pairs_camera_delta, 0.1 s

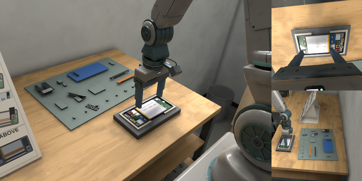R 45 26 725, -6 83 56, -73 35 -58, 87. Camera 479, 7 -82 -56

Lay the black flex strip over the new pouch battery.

position x=-24 y=-30 z=+37 rotation rx=+0.0 ry=-0.9 rz=-0.3 grip=+19
